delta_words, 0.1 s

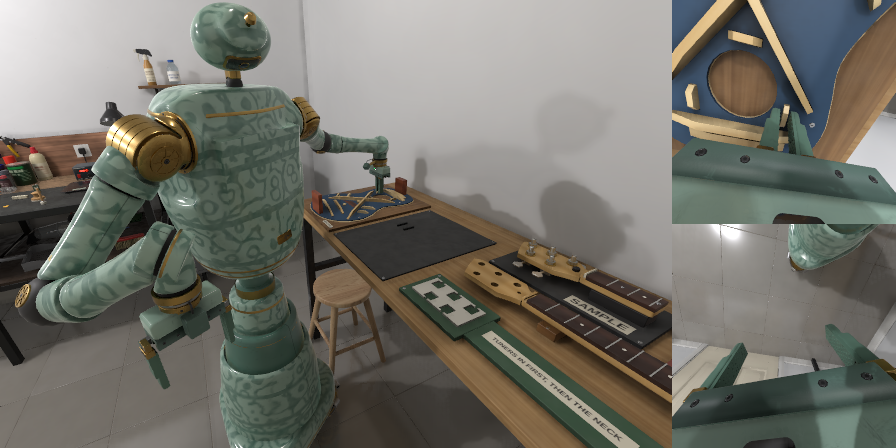R -255 425 390, 0 100 1, 65 -1 76, 110. L 190 485 1406, 1 100 0, -42 0 91, 13. Base. Camera 511, -2 42 91, 100 4 0

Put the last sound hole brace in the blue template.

R right 0 L up 16 tipaway 0 B500500500
